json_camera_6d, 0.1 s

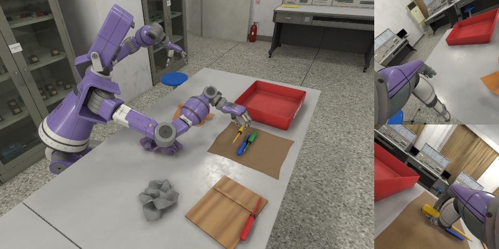R 271 3 1146, 40 84 36, 78 -11 -62, 18, tips 15 30 124, 20 63 125, 4 63 125, -12 61 121. L -63 -366 1434, 4 81 58, -93 24 -27, 96, tips 15 12 123, 21 -106 124, 4 -106 125, -12 -107 122. Base. Camera 1543, -4 -81 -59
{"right": {"position": [0.271, 0.003, 1.146], "rotation": [0.483, -0.529, 0.698, 0.776, -0.110, -0.621], "gripper": 0.018, "thumb": [0.015, 0.030, 0.124], "index": [0.020, 0.063, 0.125], "middle": [0.004, 0.063, 0.125], "ring": [-0.012, 0.061, 0.121]}, "left": {"position": [-0.063, -0.366, 1.434], "rotation": [0.353, 0.536, -0.767, -0.935, 0.236, -0.265], "gripper": 0.096, "thumb": [0.015, 0.012, 0.123], "index": [0.021, -0.106, 0.124], "middle": [0.004, -0.106, 0.125], "ring": [-0.012, -0.107, 0.122]}, "base": [0.000, 0.000, 0.000]}

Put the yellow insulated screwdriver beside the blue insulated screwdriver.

{"right": {"position": [0.272, 0.007, 1.147], "rotation": [0.476, -0.531, 0.701, 0.780, -0.114, -0.615], "gripper": 0.003, "thumb": [0.014, 0.047, 0.118], "index": [0.021, 0.052, 0.122], "middle": [0.005, 0.058, 0.123], "ring": [-0.012, 0.057, 0.120]}, "left": {"position": [-0.063, -0.365, 1.434], "rotation": [0.353, 0.536, -0.767, -0.935, 0.236, -0.265], "gripper": 0.096, "thumb": [0.015, 0.012, 0.123], "index": [0.021, -0.106, 0.124], "middle": [0.004, -0.106, 0.125], "ring": [-0.012, -0.107, 0.122]}, "base": [0.000, 0.000, 0.000]}
